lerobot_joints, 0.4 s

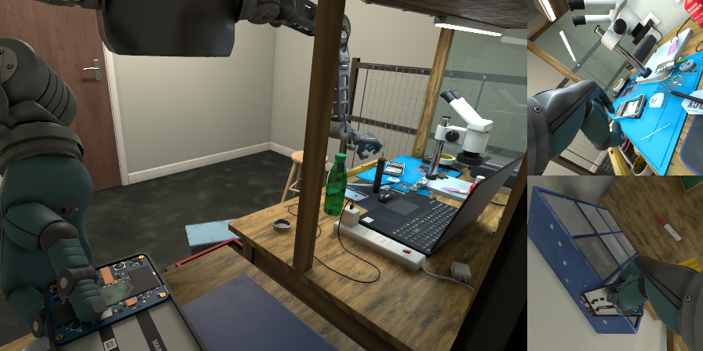R joints 85 48 -108 84 42 -30 -142, 748 -274 351, 92 38 -8, 5 -32 -95, 0, tips 20 42 123, 21 56 126, 2 51 124, -12 47 118. L joints -56 80 -24 83 -10 -62 154, 66 794 86, -13 49 -86, -30 -85 -44, 10, tips 18 -29 107, 18 -65 108, 7 -43 74, -10 -41 66. Torso joints 508. Base. Camera 937 -266 516, -79 48 -39, 51 86 4
{"right_j1.pos": 85.3, "right_j2.pos": 48.1, "right_j3.pos": -108.0, "right_j4.pos": 83.8, "right_j5.pos": 42.3, "right_j6.pos": -29.7, "right_j7.pos": -142.4, "right_grip.pos": 0, "right_thumb_x.pos": 19.8, "right_thumb_y.pos": 41.7, "right_thumb_z.pos": 123.3, "right_index_x.pos": 20.5, "right_index_y.pos": 56.2, "right_index_z.pos": 125.6, "right_middle_x.pos": 1.5, "right_middle_y.pos": 50.7, "right_middle_z.pos": 124.5, "right_ring_x.pos": -12.0, "right_ring_y.pos": 47.1, "right_ring_z.pos": 118.3, "left_j1.pos": -56.2, "left_j2.pos": 79.5, "left_j3.pos": -24.1, "left_j4.pos": 82.7, "left_j5.pos": -10.5, "left_j6.pos": -61.5, "left_j7.pos": 153.7, "left_grip.pos": 10, "left_thumb_x.pos": 17.8, "left_thumb_y.pos": -29.5, "left_thumb_z.pos": 106.5, "left_index_x.pos": 17.9, "left_index_y.pos": -64.9, "left_index_z.pos": 108.0, "left_middle_x.pos": 6.5, "left_middle_y.pos": -43.2, "left_middle_z.pos": 74.0, "left_ring_x.pos": -9.8, "left_ring_y.pos": -40.6, "left_ring_z.pos": 65.7, "t1.pos": 507.5, "forward.pos": 0.0, "left.pos": 0.0, "turn_left.pos": 0.0}

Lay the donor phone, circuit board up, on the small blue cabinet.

{"right_j1.pos": 84.4, "right_j2.pos": 47.8, "right_j3.pos": -107.8, "right_j4.pos": 83.2, "right_j5.pos": 41.0, "right_j6.pos": -29.3, "right_j7.pos": -141.6, "right_grip.pos": 0, "right_thumb_x.pos": 15.8, "right_thumb_y.pos": 61.7, "right_thumb_z.pos": 114.3, "right_index_x.pos": 19.5, "right_index_y.pos": 39.2, "right_index_z.pos": 118.6, "right_middle_x.pos": 3.5, "right_middle_y.pos": 44.8, "right_middle_z.pos": 121.5, "right_ring_x.pos": -11.0, "right_ring_y.pos": 44.9, "right_ring_z.pos": 117.4, "left_j1.pos": -56.2, "left_j2.pos": 79.6, "left_j3.pos": -24.1, "left_j4.pos": 82.7, "left_j5.pos": -10.5, "left_j6.pos": -61.5, "left_j7.pos": 153.6, "left_grip.pos": 10, "left_thumb_x.pos": 17.7, "left_thumb_y.pos": -29.6, "left_thumb_z.pos": 106.6, "left_index_x.pos": 18.3, "left_index_y.pos": -64.5, "left_index_z.pos": 108.0, "left_middle_x.pos": 5.8, "left_middle_y.pos": -43.3, "left_middle_z.pos": 73.7, "left_ring_x.pos": -9.8, "left_ring_y.pos": -40.6, "left_ring_z.pos": 65.8, "t1.pos": 507.5, "forward.pos": 0.0, "left.pos": 0.0, "turn_left.pos": 0.0}
